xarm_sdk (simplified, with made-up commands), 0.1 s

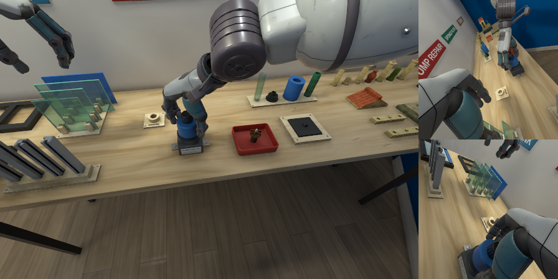R 578 87 942, 1 -2 -100, 56 83 -1, 71, tips 21 12 153, 30 104 154, 5 104 154. L 614 417 1085, 0 0 -100, -42 91 0, 64, tips 21 -16 153, 30 -100 155, 5 -100 155. Camera 245 5 1267, 65 4 -75, 7 -100 0
right.set_servo_cartesian([578.3, 86.7, 942.3, -179.5, 0.9, 145.7])
right.set_gripper_position(509)
right.move_thumb(21.5, 12.3, 153.1)
right.move_index(30.1, 104.0, 154.4)
right.move_middle(5.4, 103.9, 154.1)
left.set_servo_cartesian([613.8, 416.8, 1085.3, 179.7, -0.1, -155.2])
left.set_gripper_position(454)
left.move_thumb(20.9, -16.1, 153.2)
left.move_index(30.3, -99.7, 154.9)
left.move_middle(5.2, -100.3, 154.7)

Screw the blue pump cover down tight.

right.set_servo_cartesian([579.2, 86.9, 943.3, -179.7, 0.3, 161.2])
right.set_gripper_position(512)
right.move_thumb(21.6, 12.4, 153.1)
right.move_index(30.1, 104.6, 154.7)
left.set_servo_cartesian([613.9, 416.6, 1085.6, 179.7, -0.1, -155.2])
left.set_gripper_position(456)
left.move_thumb(21.0, -15.9, 153.2)
left.move_index(30.3, -99.5, 154.9)
left.move_middle(5.3, -100.3, 154.6)
